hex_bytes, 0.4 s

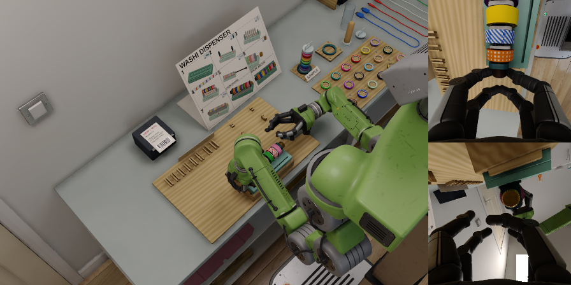R 154 1323 869, -85 5 -53, 50 -24 -83, 22, tips 19 -51 147, 18 -12 125, -18 23 147, -18 -23 147. L 20 1358 700, -9 99 10, 68 14 -72, 19, tips 18 17 145, 18 -18 145, -18 -4 145, -18 5 145. Base. Camera 1462, -4 84 54, 100 5 0

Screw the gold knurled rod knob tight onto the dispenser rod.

82794A7535F27A1463D2C8008008008008008008008008008008008008037F9804800800800F82800800800800800800800800800800800800800800800
